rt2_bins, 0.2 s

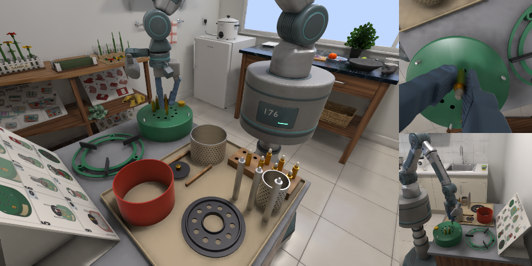R 382 -368 136, 0 1 -100, 59 -80 -1, 13. Base. Camera 917 19 454, -75 -35 -56, -43 90 2

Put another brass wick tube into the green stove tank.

0 126 98 124 128 128 128 231 128 128 128
